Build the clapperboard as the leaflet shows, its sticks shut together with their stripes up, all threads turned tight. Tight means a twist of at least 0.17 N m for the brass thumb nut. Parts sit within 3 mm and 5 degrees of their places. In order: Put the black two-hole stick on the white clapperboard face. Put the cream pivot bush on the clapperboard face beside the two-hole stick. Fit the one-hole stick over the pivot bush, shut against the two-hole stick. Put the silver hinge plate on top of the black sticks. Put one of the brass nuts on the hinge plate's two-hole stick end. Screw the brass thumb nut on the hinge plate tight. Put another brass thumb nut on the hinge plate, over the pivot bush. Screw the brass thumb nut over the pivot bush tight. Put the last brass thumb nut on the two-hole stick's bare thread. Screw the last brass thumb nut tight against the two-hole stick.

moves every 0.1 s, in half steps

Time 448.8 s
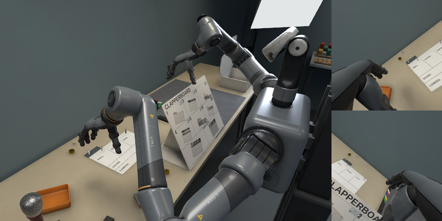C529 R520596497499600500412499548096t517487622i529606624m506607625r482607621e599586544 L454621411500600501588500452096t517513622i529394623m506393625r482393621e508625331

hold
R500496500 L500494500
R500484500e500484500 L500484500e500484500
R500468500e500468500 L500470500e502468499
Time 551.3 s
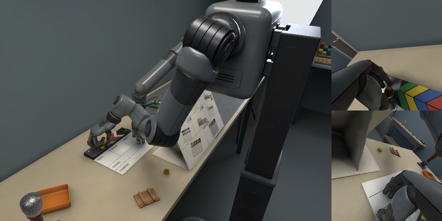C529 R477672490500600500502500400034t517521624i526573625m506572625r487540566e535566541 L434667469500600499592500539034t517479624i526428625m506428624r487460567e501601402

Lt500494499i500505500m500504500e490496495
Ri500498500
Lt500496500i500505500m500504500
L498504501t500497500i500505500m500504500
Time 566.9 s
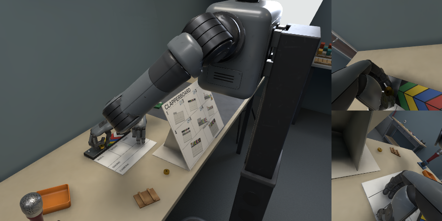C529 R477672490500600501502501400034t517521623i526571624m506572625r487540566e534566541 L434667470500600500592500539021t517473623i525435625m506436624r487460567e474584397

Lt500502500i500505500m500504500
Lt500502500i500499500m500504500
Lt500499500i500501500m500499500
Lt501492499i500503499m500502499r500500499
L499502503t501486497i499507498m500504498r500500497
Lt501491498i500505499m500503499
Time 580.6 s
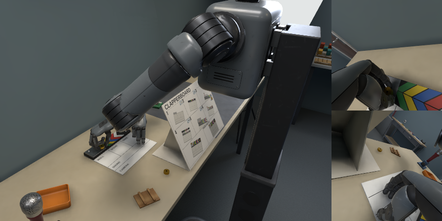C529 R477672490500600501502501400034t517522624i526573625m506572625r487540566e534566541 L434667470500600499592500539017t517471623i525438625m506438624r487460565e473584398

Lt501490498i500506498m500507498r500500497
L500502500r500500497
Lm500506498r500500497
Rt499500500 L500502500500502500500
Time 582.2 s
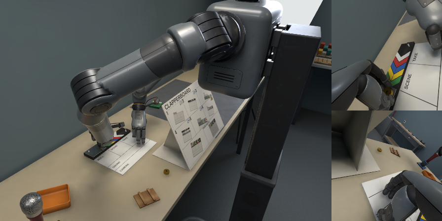C529 R477672490500600500502500400033t517522623i526571625m506572625r487540566e535566541 L435668470499600500528500404016t516471623i525440624m506438625r487458557e459560383

Ri500502500 L496504498501606497500
L496504500499606498500e492500581
L496502500499606498500
Ri500502500 L496502500499602498500
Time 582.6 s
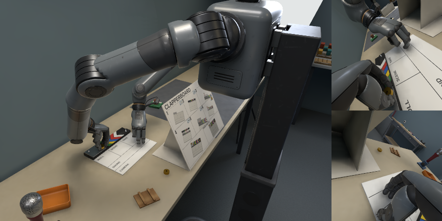C529 R477672490500600500502500400034t517522624i526572625m506572625r487540566e535567541 L435668469499600500452500412016t516471624i525440624m506439625r487458557e456559399

L494502501499582498500
L495502503499558498500
L495502503500532500500
hold
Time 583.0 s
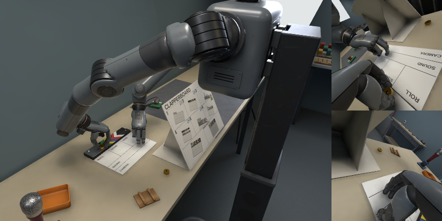C529 R477672490500600500502500400034t517522624i526573625m506572625r487540566e535566541 L435668469500600500419500442016t517471624i525440625m506439625r487458557e461565412

Rm500500499
hold
Lt501488497i500505499m500506498r500499500
L498500504498498501500t500496499i500502499m500502499r500499500
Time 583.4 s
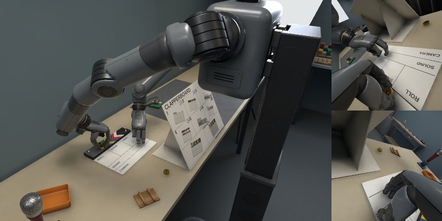C529 R477672490500600500502500400034t517522624i526573625m506572624r487540566e535566541 L435668469500600500418500442016t517471624i525439625m506438625r486457557e461565412

Rm500500501 L497500502498494501500t500501500i500499500m500499500r500501500
L497500502500484500500t500501500i500499500m500499500r500501500
Ri500500501 L497498502500472500500t500502500i500498500m500498500
L497498502500454500500t500502500i500498500m500498500
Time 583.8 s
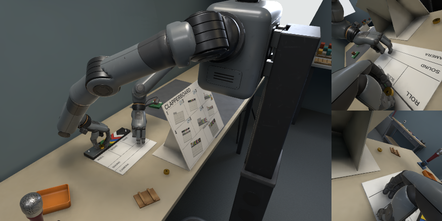C529 R477672490500600500502500400034t517522624i526572625m506572625r487540566e535566541 L435667470500600499428499430021t517474624i525437625m506436625r487458557e459563409

Ri500499500 L498498501500436500500t500505500i501492500m500493500r500500501
L498498501501418502500t500506500i501490500m500492500r500501505
L499500503501404502500t500504500
L501502502501396502500i500496500r500501505
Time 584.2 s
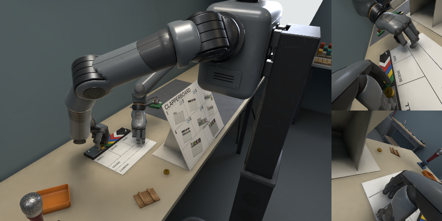C529 R477672490500600500502500400034t517522624i526572625m506572625r487540566e535566541 L435667470500600499485499401034t516479624i526428625m506428625r487459561e456557393

L498502501501394502500r500501505
L498502501501396502500i500501500r500500505
L498502501500396500500
L498504501498394501500r500500502
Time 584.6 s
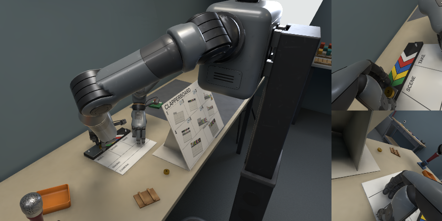C529 R477672490500600500502500400034t517522624i526572625m506572625r487540566e535566541 L434667470501600500559499419035t516479624i526428625m506428625r487459566e460562381

L497504502499394503500
L499504503499394503500e533562522
L499504503499396503500
L500504504498396501500e530556559
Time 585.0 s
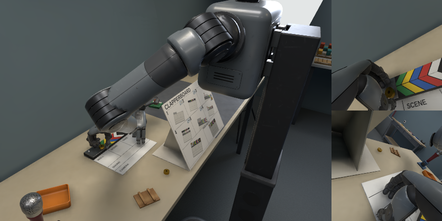C529 R477672490500600500502500400034t517522624i526572625m506572625r487540566e535566541 L434667470500600500599500485035t516479624i526428625m506428625r487460567e467575384

L499504503498400501500
L499504503497420502500
L502506503498444501500
L502506503498470501500
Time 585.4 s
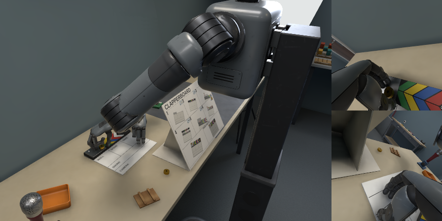C529 R477672490500600500502500400034t517522624i526572625m506572625r487540566e535566541 L434667470500600500593500537035t516479624i526428625m506428625r487460567e473583396

hold
L498502501
Rt501500500m500500499 L498502501500500500500
Lt500497500i500503500m500504500
L498502501t500494500i500505500m500506500
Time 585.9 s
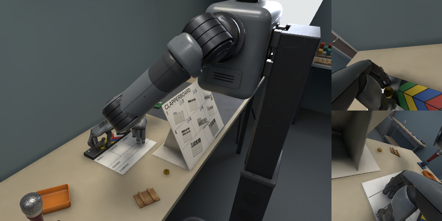C529 R477672490500600500502500400034t517521623i526572625m506572624r487540566e535566541 L434668470500600500592501539032t516478624i526430625m506430625r487460567e474584397

Ri500499500m500500501 L497502502i499505500
Rm500500501 Lt500495500i499505500m500506500
Lt500496500i499506500m500506500
Rt501500501 Lt500501500i499506500m500506500
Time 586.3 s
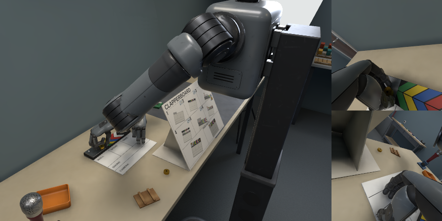C529 R477672490500600500502500400034t517521623i526572625m506572625r487540566e535567541 L434668470500600500592501539020t516473624i525436625m506437625r487460567e474584398

Li499506500m500506500
Lt501496499i500502499m500502499
Lt501489498i500503499m500503498r500500498
Lt502483496i500505498m500505497r500500497
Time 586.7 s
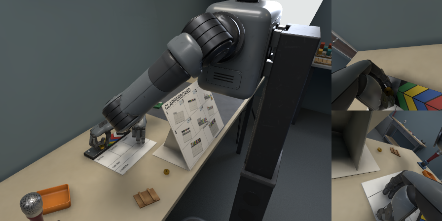C529 R477672490500600501502501400033t517522624i526571625m506572625r487540566e534566541 L434668470500600500592500539018t516472624i525438625m506438625r487460566e474584397

Lt502482495i499507498m500507497
Li499509497m500508496r500500497
Rt499500500i500501500 Lr500500497
Lm500508497
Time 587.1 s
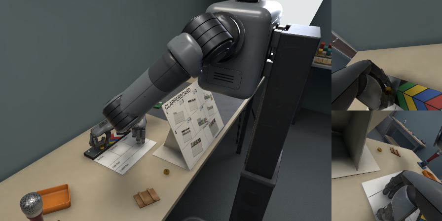C529 R477672490500600501502501400033t517522624i526572625m506572625r487540566e534566541 L434668470500600500592501539016t516471623i525438625m506439624r487460562e474584397

L497502499500502500500r500500497
L498502501500514500500e489490490
L498502501499528498500
L497502499499548498500r500499497
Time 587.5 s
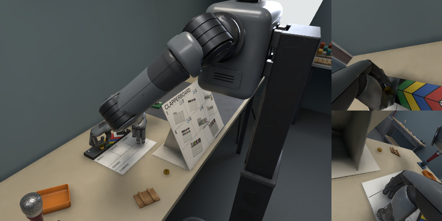C529 R477672490500600501502501400033t517522624i526572625m506572625r487540566e535566541 L434668470500600499597500525016t517471623i525438625m506439625r487460560e472582395

Rt500499500 L498502501502566499500
L498502501502584499500e472458444
L500502500501598497500
L500504500499604498500t500484496r500499499e470444453
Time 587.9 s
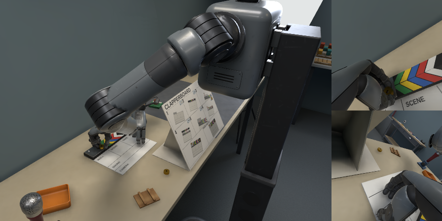C529 R477672490500600500502500400033t517522623i526572625m506572625r487540566e535566541 L434668470500600499592500461016t517471623i525438625m506439625r487459557e466574384

L500504500501604497500
Rm500501500 L500504500501606497500
L499504498501606497500
L499504498501606497500
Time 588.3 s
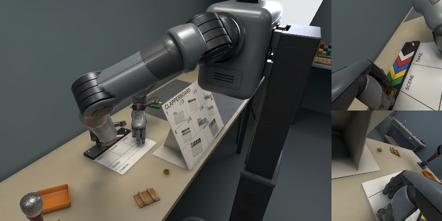C529 R477672490500600500502500400034t517522623i526572625m506572625r487540566e535567541 L435668470499600499537500407016t517471624i525438625m506439625r487458557e461563381

L499504498501606497500
L499504498501604497500e482478568
L497502499501604497500
L497502499499606498500
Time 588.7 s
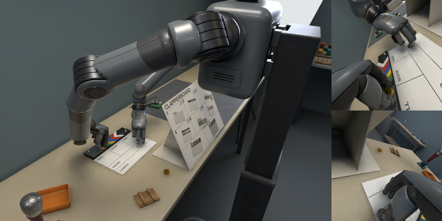C529 R477672490500600500502500400034t517522623i526572625m506572625r487540566e535566541 L435668470499600500461500408016t517471624i525438625m506439625r487458557e456558394

L497502499499604498500
L498502501499582498500
L498502501499558498500
L498502501499530498500
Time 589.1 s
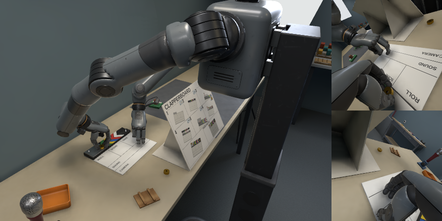C529 R477672490500600500502500400034t517522623i526572625m506572625r487540566e535566541 L435668469500600500419500441016t517471624i525438625m506439625r487458557e461564411

Rm500499500
L499502503500502500500
Rt499499500
Lt500488497i500506499m500506498r500499500
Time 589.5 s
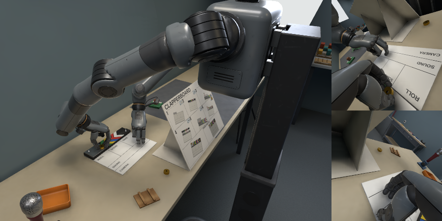C529 R477672490500600500502500400034t517521623i526572625m506572625r487540566e535566541 L435668469500600500418500442016t517471624i525438625m506439625r487458557e462566413

L498500501500498500500t500496499i500502499m500502499r500499500
L498500501500494500500t500501500i500499500m500499500r500501500
Rt500499501 L498498501500486500500t500501500m500499500r500501500
L498498501500474500500t500502500i500498500m500498500
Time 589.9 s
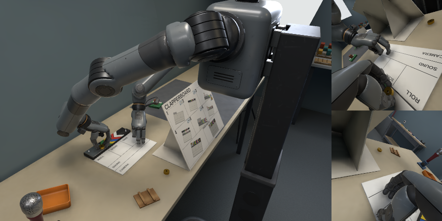C529 R477672490500600500502500400034t517522623i526572625m506572625r487540566e535566541 L435668470500600500423499436020t517473624i525436625m506437625r487458557e460564411

L498498501500454500500t500502500i500498500m500498500
L498498501500434500500t500505500i501494500m500493500r500500502
L498498501500416500500t500507500i501492500m500491500r500501505
L498500501500404500500t500504500r500502506
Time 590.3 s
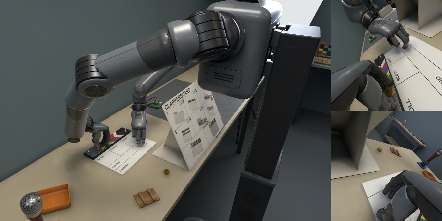C529 R477672490500600501502501400033t517522624i526572625m506571625r487540566e534566541 L435667470500600499466499406032t517478624i526430625m506430625r487459560e456558398

L500502500501396502500i500497500r500502506
L501502502501394502500r500500505
L498502501499396503500r500500504
L497502502498396501500
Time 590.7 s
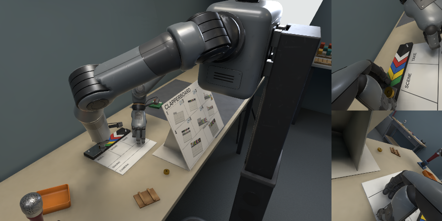C529 R477672490500600501502501400033t517522624i526572625m506571625r487540566e534566541 L435667470500600499542499409035t517479624i526428625m506428625r487460566e458560383

Rt499499500 L498504501498396501500
L498504501499394503500
L498504501499394503500e530560521
L498504501499394503500
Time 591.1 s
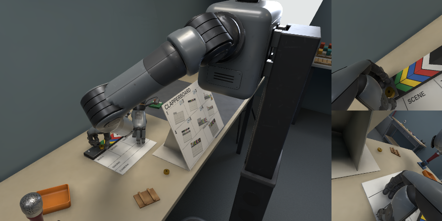C529 R477672490500600501502501400033t517522624i526572625m506571624r487540566e535566541 L434667470500600500594500466035t517479624i526428625m506428625r487460566e465571382

Rm500501500 L498504504499396503500e530556559
L499504503498398501500
L499504503498418501500
L501506502498444501500
